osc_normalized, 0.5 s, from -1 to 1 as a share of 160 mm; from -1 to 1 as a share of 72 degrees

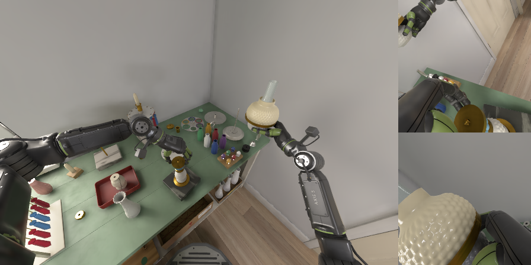R 563 -253 291, 56 82 -11, 83 -56 0, 72, tips 15 5 124, 23 91 126, 6 93 125, -10 43 56, -22 41 51. L 436 92 189, -1 -1 -100, -8 100 -1, 53, tips 14 -11 125, 24 -79 126, 7 -79 126, -10 -43 56, -22 -42 51. Base. Head 1 43. Camera 108 0 665, 73 1 -68, 1 -100 0

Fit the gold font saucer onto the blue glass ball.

[0.000, 0.000, 0.000, 0.000, 0.000, 0.000, -0.18, 0.000, 0.000, 0.000, 0.000, 0.000, 0.000, 0.000, 0.000, 0.000, 0.000, 0.000, 0.000, 0.000, 0.000, 0.000, 0.011, 0.012, 0.190, 0.001, -0.004, 0.029, -0.58, 0.005, 0.063, 0.001, 0.001, -0.083, 0.000, 0.000, -0.083, 0.001, 0.003, 0.013, 0.043, 0.001, 0.009, 0.038, 0.000, 0.000, 0.000, 0.000, 0.000]
